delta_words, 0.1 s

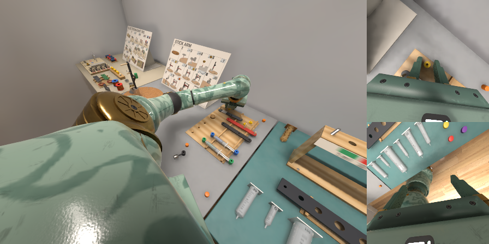R 291 203 -194, 0 100 0, 41 0 -91, 110. L 265 438 547, 18 87 46, 93 0 -36, 30. Base. Head 66 46. Camera 458, 0 72 70, 100 0 0

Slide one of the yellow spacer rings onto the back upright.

R right 0 L right 0 close 6 B500500500
